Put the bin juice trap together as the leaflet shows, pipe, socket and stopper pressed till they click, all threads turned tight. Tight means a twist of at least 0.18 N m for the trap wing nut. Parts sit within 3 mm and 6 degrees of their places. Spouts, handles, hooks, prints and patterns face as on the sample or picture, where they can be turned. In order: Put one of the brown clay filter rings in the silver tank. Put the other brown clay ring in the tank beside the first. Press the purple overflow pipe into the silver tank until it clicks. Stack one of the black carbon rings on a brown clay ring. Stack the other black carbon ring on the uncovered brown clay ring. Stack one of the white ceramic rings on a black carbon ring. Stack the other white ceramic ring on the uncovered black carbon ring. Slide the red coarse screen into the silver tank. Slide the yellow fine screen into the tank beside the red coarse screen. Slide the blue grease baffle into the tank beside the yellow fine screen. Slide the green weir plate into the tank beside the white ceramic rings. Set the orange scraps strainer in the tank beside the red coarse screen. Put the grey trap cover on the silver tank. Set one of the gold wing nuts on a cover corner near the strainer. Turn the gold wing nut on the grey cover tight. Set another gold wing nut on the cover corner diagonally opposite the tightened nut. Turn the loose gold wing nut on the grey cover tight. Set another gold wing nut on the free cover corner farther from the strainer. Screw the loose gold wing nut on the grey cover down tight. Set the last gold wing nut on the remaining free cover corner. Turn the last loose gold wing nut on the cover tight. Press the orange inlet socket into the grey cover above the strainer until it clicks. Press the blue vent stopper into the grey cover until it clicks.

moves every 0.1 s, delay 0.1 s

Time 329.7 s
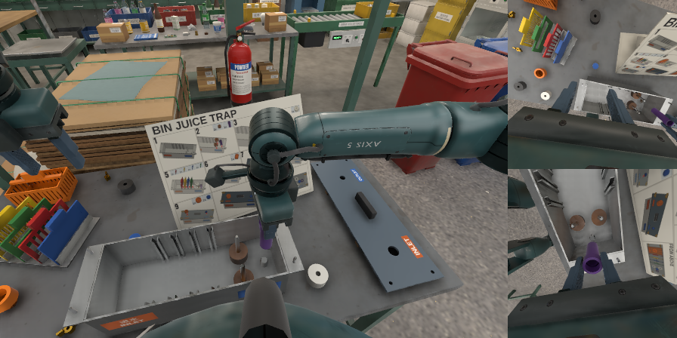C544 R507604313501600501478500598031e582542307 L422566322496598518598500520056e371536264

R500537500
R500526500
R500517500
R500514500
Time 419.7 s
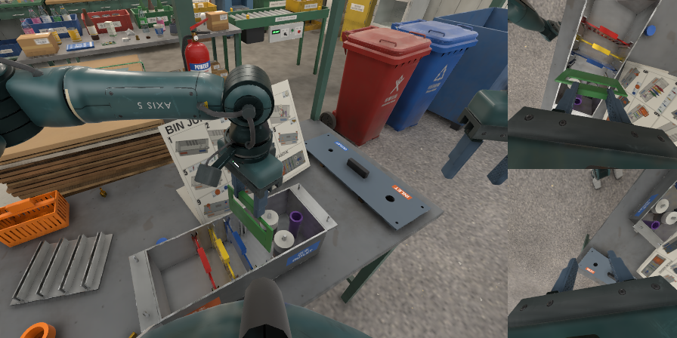C544 R586568314501600500402501520056e631532258 L501590320499600501438499579049e424534313

L504503500
hold
hold
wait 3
L500505501
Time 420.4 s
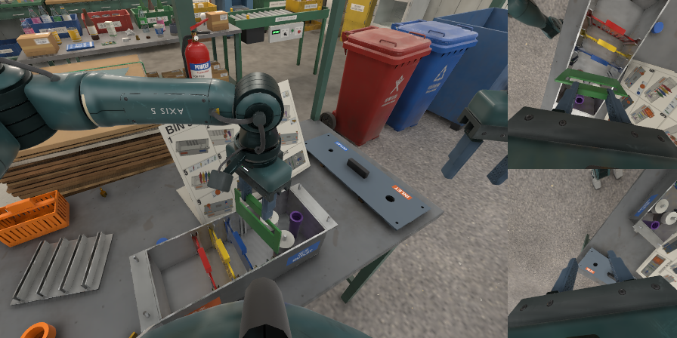C544 R586568314501600500402501520056e631532258 L504592320500600501437499578049e428535314

L499509502501502500500
L500507502501508500500
L500502501500513500500
L500503500500514500500
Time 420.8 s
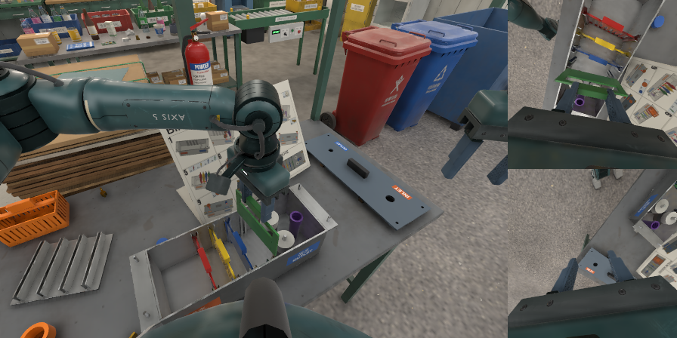C544 R586568314501600500402501520056e631532258 L504594320500600502444498583049e428536314

L500506500500511500500
L500511500
L500517500
L500529500
